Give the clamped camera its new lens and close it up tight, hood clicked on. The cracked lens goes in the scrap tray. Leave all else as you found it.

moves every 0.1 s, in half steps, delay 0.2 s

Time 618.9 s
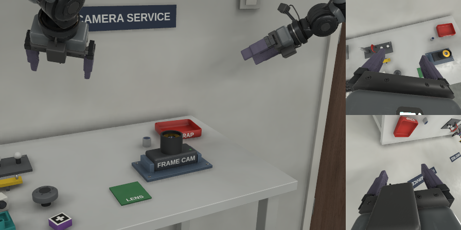C519 R554561547420554527452471417094e659487484 L443551460480572566598517511094e441457353

hold
B500505500
B500518500
B500533500
B500540500
B500536500
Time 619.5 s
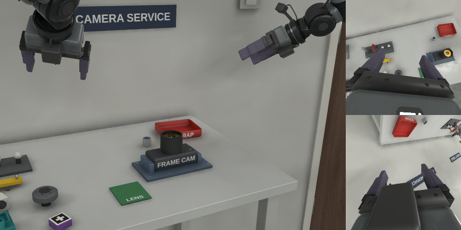C519 R548561544420554527452471417094e653487481 L437551457480572566598517511094e434457349

B500523500
hold
hold
hold
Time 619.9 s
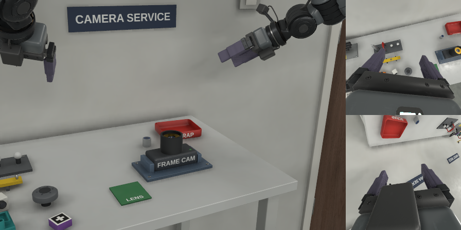C519 R537561538420554527452471417094e643487476 L426551451480572566598517511094e424457344

hold
hold
hold
hold
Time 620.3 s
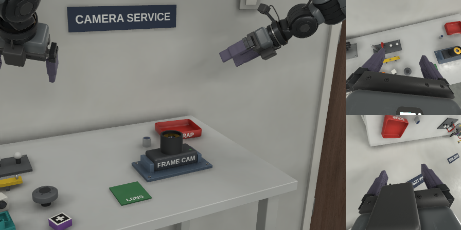C519 R538561539420554527452471417094e644487476 L427551452480572566598517511094e425457344

R500508500e500508500 L500508500e500508500
R500522500e500522500 L500524500e500524500
R500538500e500536500 L500538500e501538499
R500548500e497544500 L500548500e503546500
R500550500e496544499 L500548500e503548500
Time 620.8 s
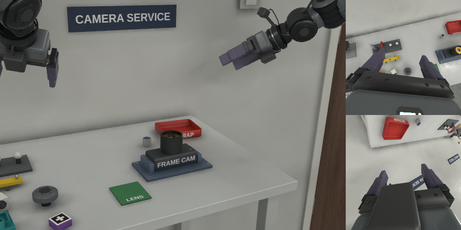C519 R538566539420554527452471417094e643491476 L427556452480572566598517511094e426462344

R500542500e499542499 L500542500e501542499
R500540500e500540500 L499542499e500542500
R500540500e500540500 L500542500e500540500
R500532500e503536500 L500534500e497534500
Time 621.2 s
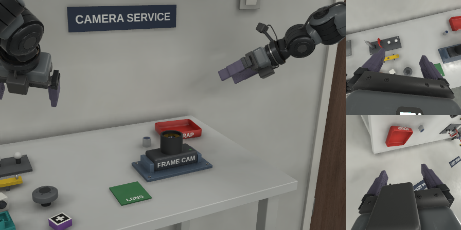C519 R538576539420554527452471417094e643501476 L427566452480572566598517511094e426472344

R500518500e507526501 L500516500e492518500
hold
hold
hold
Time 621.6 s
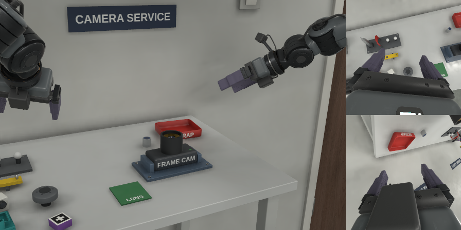C519 R538580539420554527452471417094e644507476 L427571452480572566598517511094e425476344

hold
R496500493487508501492 L510508504499490493468
R492498483473520504500 L520514509497480483500
R486498472458532505500 L532522516496466473500
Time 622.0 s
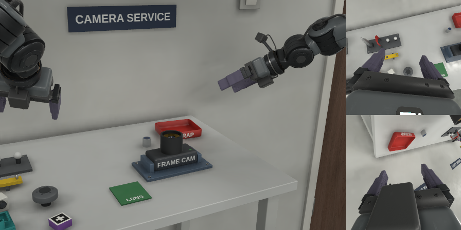C519 R537580538421555527451468419094e644507476 L428571452480573565598515514094e426478344

R479498462445540507500 L542528520495454466500
R476496459439546509500 L551532526493446462500
R478498457438550508500 L554534526493440462500
R476500456438552508500 L551532523495440466500
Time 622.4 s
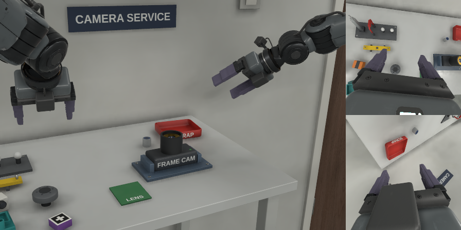C519 R533580531425561527434440455086e642511469 L437577457479580556589492545071e435492346

R475500457438554508500e466530449 L547530522493444470500
R475504457441556508500 L537524517495458477500
R475506457442558507500 L523514511497472486500
R473506456443558508500 L510508504499484493500
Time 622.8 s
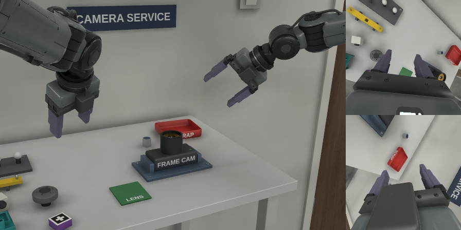C519 R528580521432569526432428515086e635517458 L447583462478587543560478576062e450507352

R472508457445560507500
R473510459446562508500
R472512457448562507500e435518429
R473514459449564505500e430512426
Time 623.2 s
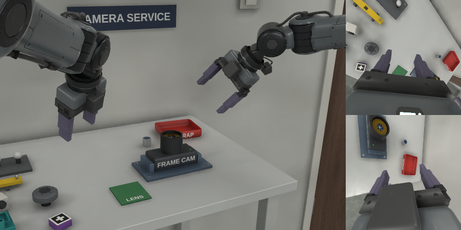C519 R523581513439575524452440565086e627521449 L448584462477588541554476581062e452509353

R471514459452566505500e430506429 Le506502497
R472516460455566505500e433500432
R471520456456566504500
R462526447460560503500
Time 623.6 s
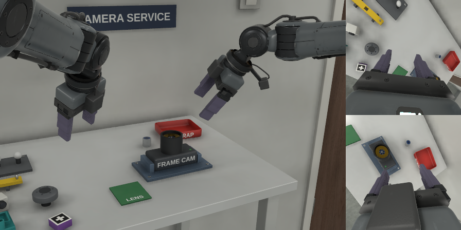C519 R516585503448582522502475597086e609524429 L448584462477588541554476581062e453510353

R455532440467552504500
R461528449480532503500
R472520463492514500500
R486510483
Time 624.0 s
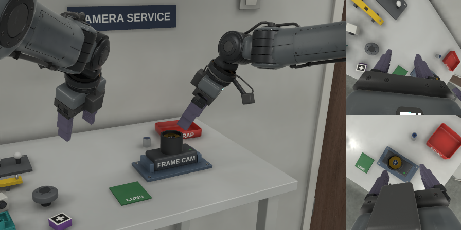C519 R508591491454586520539499592086e598522420 L448584462477588541554477581062e453510353

hold
hold
hold
R490512504500500500490
R480528506
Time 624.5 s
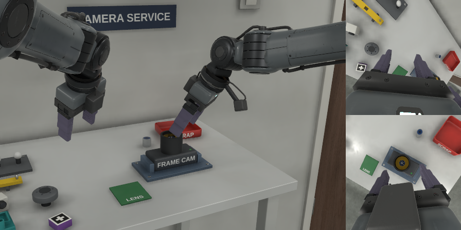C519 R506592488454587520540500592086e597522420 L448584462477588541554476581062e453510353

R472538508
R470544510
R476540510
R482532507
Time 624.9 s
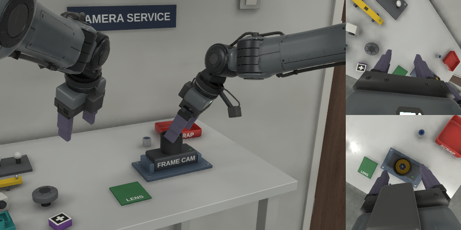C519 R501599490454587520540500591078e592523425 L448584462477588541554476581062e453510353

R490518504
hold
hold
R501500499500500500460
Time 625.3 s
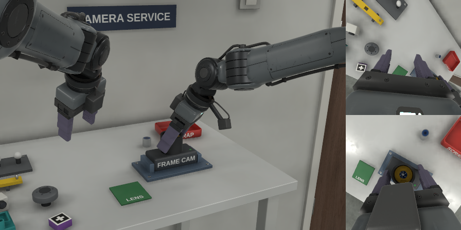C519 R498605491454587520540500592076e589524428 L448584462477588541554476581062e453510353

R500500500500500500460
R500500500500500500460
hold
hold
R500500500500500500460
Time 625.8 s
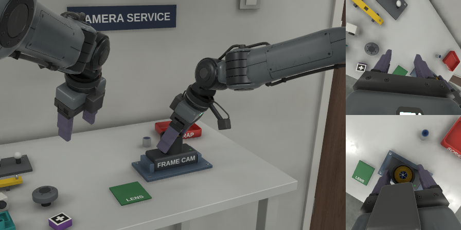C519 R498605491454587520540500592070e589524428 L448584462477588541554476581062e453510353

R500500500500500500490
R500500500500500500490
R500500500500500500490
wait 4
R500486500
R500472500
R500450500
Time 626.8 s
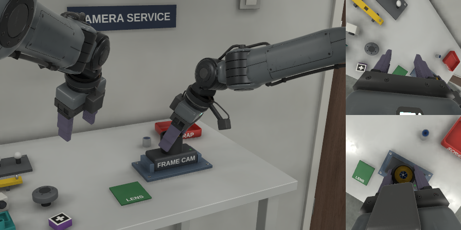C519 R498604491454587520540500592054e589524428 L448584462477588541554476581062e453510353

R506448500
R527446504500506500500
R552452507500512500500e531490466
R578474511500518500500e539486459
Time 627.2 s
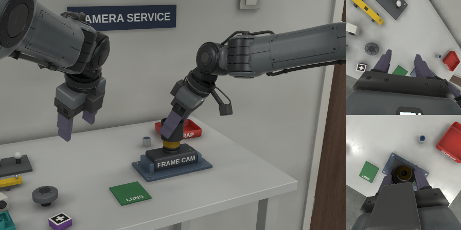C519 R500593492455587521542500591054e593523424 L448584462477588541554476581062e453510353

R593496512500522500500e543484458
R603506514500522500500e543480458
R603508514500522500500e539478459 L503500500499502501500
R602508515500522500500 L510500504496508504500
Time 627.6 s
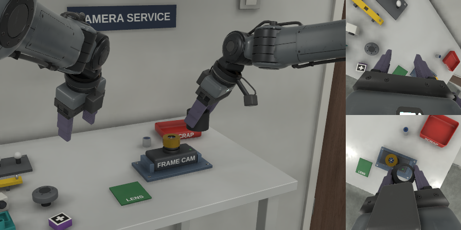C519 R520590494458587527555500584054e602519415 L448584462477588541554476581062e453510353

R600512514500522500500 L518500510491518506500
R595526513500522500500 L534502520484532507500
R582546512501518499500 L544502527480542511500
R552568507501512499500 L551502532479548513500
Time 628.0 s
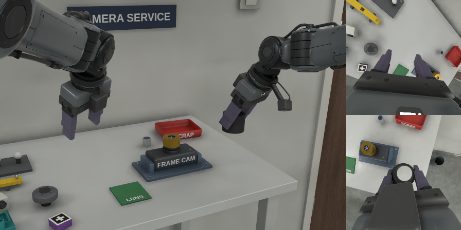C519 R542593497463587534568501573054e609515408 L452585464479590538566484573062e451511357

R521582502 L554504529477552511500
R503572500 L554506529476552510500e526532555
R501554501 L552506530477552508500e536534557
R503538500 L555508530480552506500e538532558
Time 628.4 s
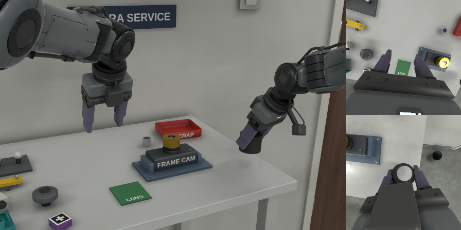C519 R548609498465587536572500569054e609517411 L464585471484594529590502544062e452516369

R499526499 L554510529480552506500e542528560
R499514499 L554510529480554506500e548526563
L555510530482554504500
L555512530482554501500
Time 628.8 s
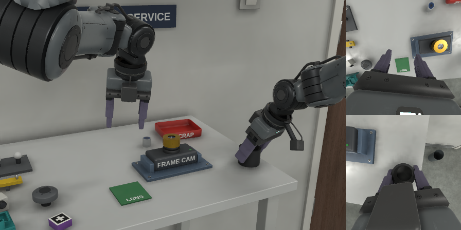C519 R549615498466587536572500569054e608518414 L476587477489597520599510504062e460522383

L555514530483554500500
L555516530484554498500
L554516529484554498500
L552514527486554497500
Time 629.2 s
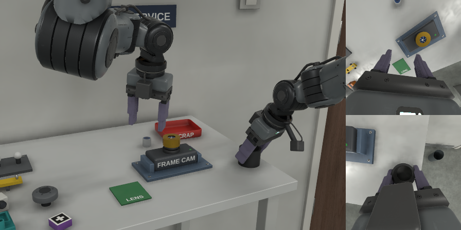C519 R549615498466587536572500569054e608518414 L488591484495599511592509462062e469525398

L548514526487550496500
L537512520489538497500
R500500500500500500523 L525508514492526497500
L513504507
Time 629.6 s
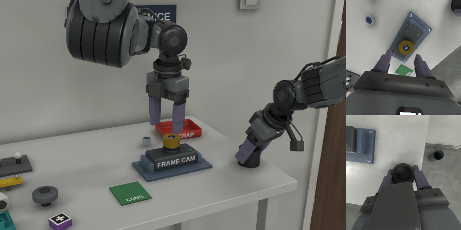C519 R549615498466587536572500569054e608518414 L498594490499600502572502431062e475524412

L503502503500504500500
hold
L499500499
hold
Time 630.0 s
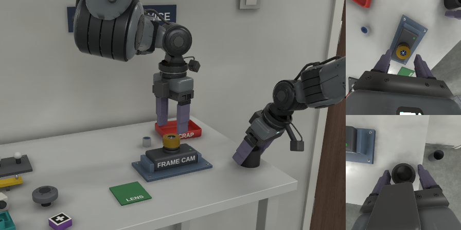C519 R549615498466587536572500569077e608518414 L500594490500600500568500426062e475523415

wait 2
R504490496 L500512500499498499494
R509478492500500500503 L501524501
R513468485 L501532501500500500500e467490515
R516460482 L500536500e463486520
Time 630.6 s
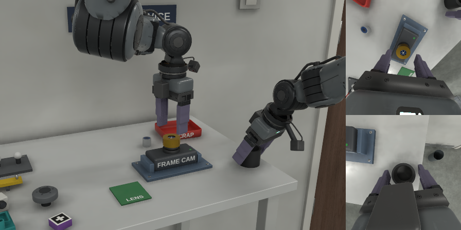C519 R549614497466587536572500569077e609517412 L500596490500600500568499427062e473522416

R514464486 L499534499e472488517
R511474489 L500526500e483492511
R507486496 L500514500
R501496499
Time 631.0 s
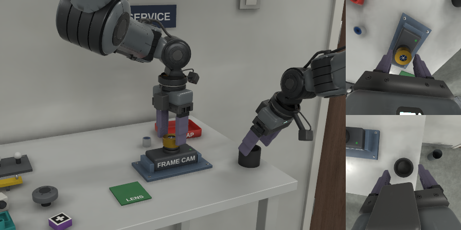C519 R552606494466587536572500569080e613513407 L500603490500600500568500427056e468520420

L500500500
L500500500500500500460
L500500500500500500460
L501500501500500500460
hold
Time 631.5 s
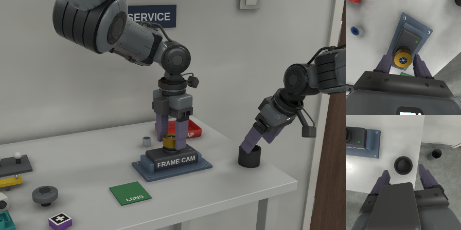C519 R553605494466587536572500569080e613513406 L499605490500600500568500427056e467520420

L500500500500500500460
L500500500500500500490
L500500500500492500490
L500500500500454500490
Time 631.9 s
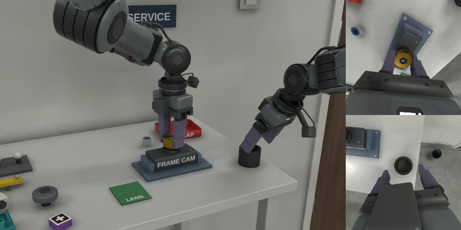C519 R553605494466587536572500569080e613513406 L500605491500600500568500427041e467520420

L500500500500412500500
L500500500500392500500e540520458
L500500500500388500500
L500500500500390500500
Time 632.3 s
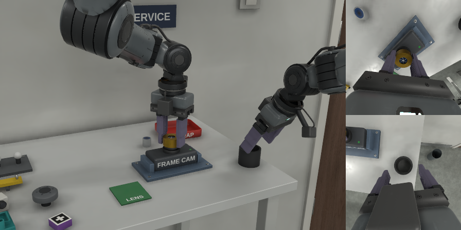C519 R553605493466587536572500569080e613513406 L500605491500600500596500473041e473523414

L501498499500390500500
L501498499500390500500
L501498499500390500500
L501498499500390500500
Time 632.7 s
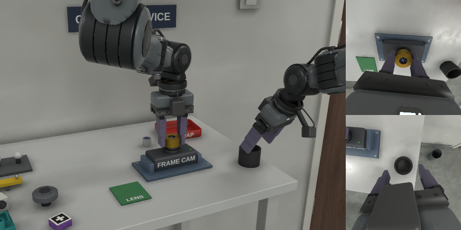C519 R553605494466587536572500569080e613513406 L499605491500600500584500554041e480525408

L501498499500390500500
L501498499500390500500e535502488
L503498500500388500500
L503498500500388500500
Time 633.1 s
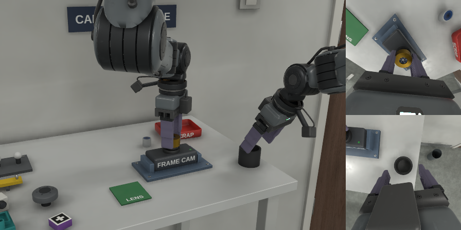C519 R553605494466587536572500569080e613513406 L499605490500600500517500599041e487526404

L503498500500390500500
L501498501500390500500
L501498501499390499500
L501498501500390500500
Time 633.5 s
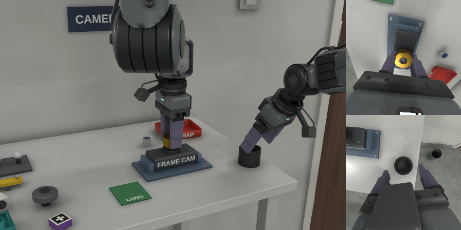C519 R553605494466587536572500569080e613513406 L499604490500600500437500578041e493526404

L501498501500390500500
L501498501500390500500e521498510
L501498501500390500500e506500503
L501498501500390500500e501500501
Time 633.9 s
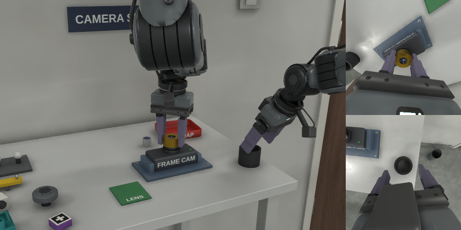C519 R553605494466587536572500569080e613513406 L499604490500600500400500506041e499525406

L501498501500390500500e500500500
L500498500500390500500e499500499
L500498500500390500500e499500499
L500498500500390500500e500500500
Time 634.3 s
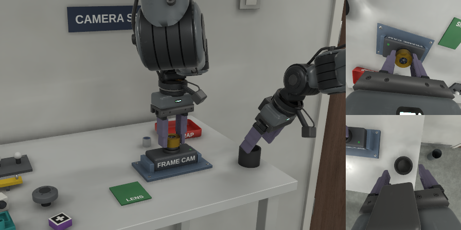C519 R553605494466587536572500569080e613513406 L500604490500600500429500430041e499525406

L500498500500390500500e500500500
L500498500500390500500e499500499
L500498500500390500500e499500499
L500498500500390500500e504500501
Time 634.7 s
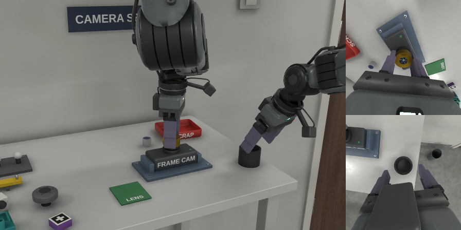C519 R553605494466587536572500569080e613513406 L500604490500600500504500400041e499525407

L500498500500390500500e506500500
L500498500500390500500e501500499
L500498500500398500512e500500497
L500498500500436500500
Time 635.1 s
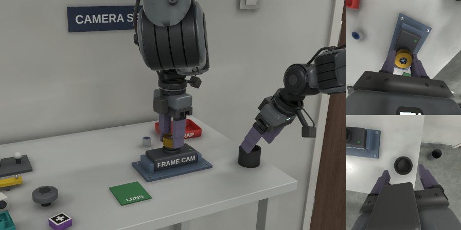C519 R553605494466587536572500569080e613513406 L500604491500600500577500436041e500525407

hold
hold
hold
L499500499500500500500
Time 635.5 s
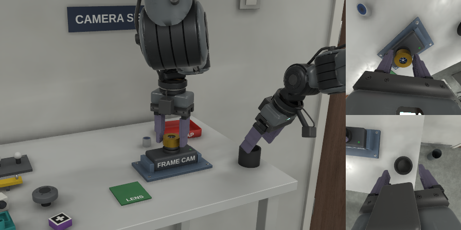C519 R553605494466587536572500569080e613513406 L500604491500600500592500460053e500525407

hold
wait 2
L501500501500546500500
L501500501500594500500
L499500499500608500500
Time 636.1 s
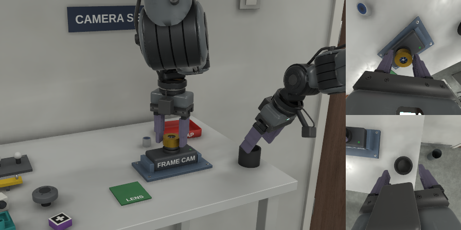C519 R553605494466587536572500569080e613513406 L500604491500600500590500457053e500525407

L499500499500610500500
L500500500501610499500
L500500500501608499500
L500500500500608500500e466500500
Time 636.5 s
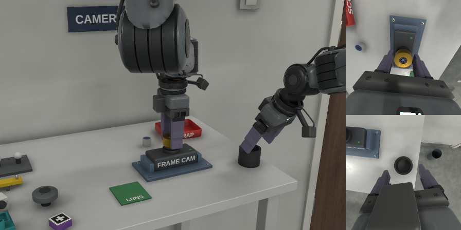C519 R553605494466587536572500569080e613513406 L500604491500600500518500402053e492526404

L501500501500608500500
L499500501499608499500
L500500500499610499500
L500500500500610500500
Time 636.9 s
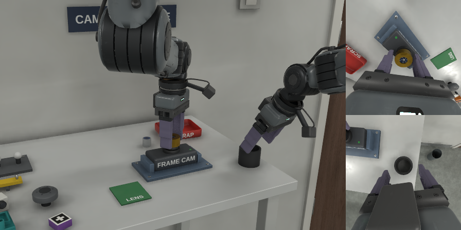C519 R553605494466587536572500569080e613513406 L500604490500600500440500420053e485526404

L500500500500608500500
L500500500499608499500
L501500501499608499500e466490531
L500500500500608500500
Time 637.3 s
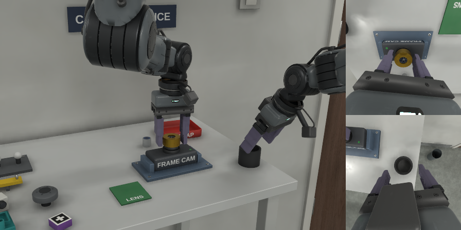C519 R553605493466587536572500569080e613513406 L500604490500600500400500491053e479525408

L499500499500610500500
L501500499499610499500
L500500500499608499500
L499500501500608500500
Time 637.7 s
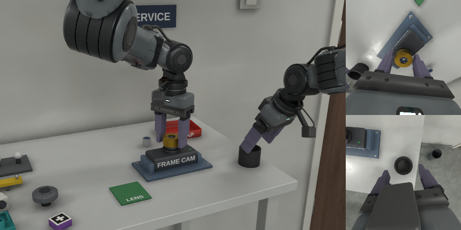C519 R553605493466587536572500569080e613513406 L500604490500600500427500569053e470522416

L500500500500608500500
L500500500499608499500
L500500500499608499500
L500500500500610500500
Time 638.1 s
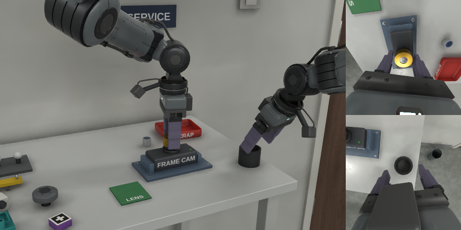C519 R553605493466587536572500569080e613513406 L500604490500600500502500600053e462516426

L500500500500610500500
L500498500500608500500
L500498500500608500500
L500500500500608500500
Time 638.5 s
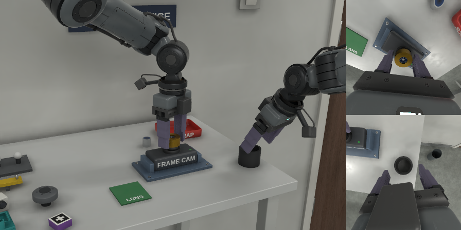C519 R553605494466587536572500569080e613513406 L499604490500600500576500566053e456509434

L501500501500610500500
L501500501500610500500
L500500500500610500500
L500500500499608499500
